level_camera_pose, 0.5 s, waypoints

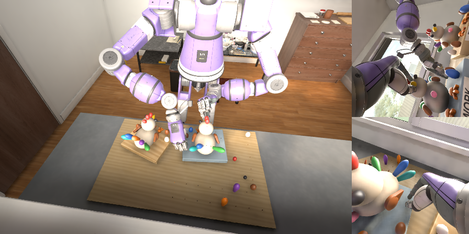R 48 680 473, 33 94 -2, -5 0 -100, 0, tips 15 36 124, 16 58 125, 6 44 74, -10 40 66. L 137 592 568, 2 29 -96, 65 72 23, 8, tips 15 -30 125, 15 -62 127, 7 -44 65, -10 -41 59. Base. Camera 728, 0 72 70, 100 0 0
R512670368533594498495500400000t500500500i500500500m500500500r500500500 L534648392502529404565572523008t500500500i500500500m500500500r500500500 B500500500

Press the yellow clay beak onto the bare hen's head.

L535647397502529404565572523012t500503499i499495499m500502506r500501507
